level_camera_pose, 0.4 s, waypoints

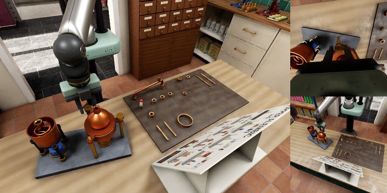R -188 432 386, 0 100 0, 86 0 51, 34. Base. Camera 588, 2 69 72, 100 -4 0
R453608347500600500586500551034 B500500500

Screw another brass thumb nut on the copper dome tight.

R453608347500600500533500594034
